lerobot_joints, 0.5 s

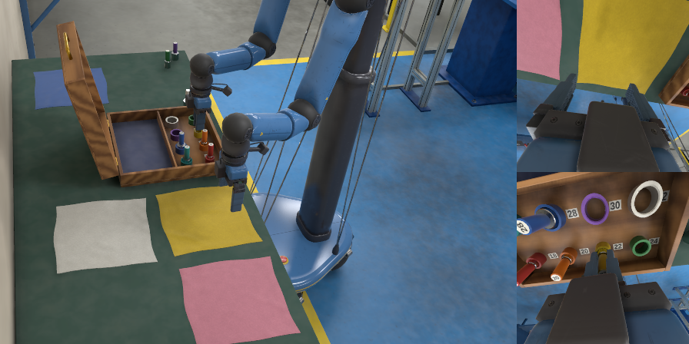R joints -32 10 94 0 -104 33, 431 7 59, 0 0 -100, 0 -100 0, 16. L joints 30 17 98 0 -115 -30, 467 435 132, 0 0 -100, 0 -100 0, 94. Torso joints 780. Base. Camera 893 1482 1162, -33 -69 -64, -93 34 11
{"right_j1.pos": -32.3, "right_j2.pos": 9.8, "right_j3.pos": 94.0, "right_j4.pos": 0.2, "right_j5.pos": -103.7, "right_j6.pos": 32.6, "right_grip.pos": 17, "left_j1.pos": 29.6, "left_j2.pos": 16.8, "left_j3.pos": 97.7, "left_j4.pos": 0.0, "left_j5.pos": -114.5, "left_j6.pos": -29.6, "left_grip.pos": 100, "t1.pos": 779.6, "forward.pos": 0.0, "left.pos": 0.0, "turn_left.pos": 0.0}

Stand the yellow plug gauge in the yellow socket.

{"right_j1.pos": -32.3, "right_j2.pos": 9.8, "right_j3.pos": 93.3, "right_j4.pos": 0.2, "right_j5.pos": -103.0, "right_j6.pos": 32.5, "right_grip.pos": 43, "left_j1.pos": 29.6, "left_j2.pos": 16.8, "left_j3.pos": 97.7, "left_j4.pos": 0.0, "left_j5.pos": -114.5, "left_j6.pos": -29.6, "left_grip.pos": 100, "t1.pos": 779.6, "forward.pos": 0.0, "left.pos": 0.2, "turn_left.pos": 0.0}
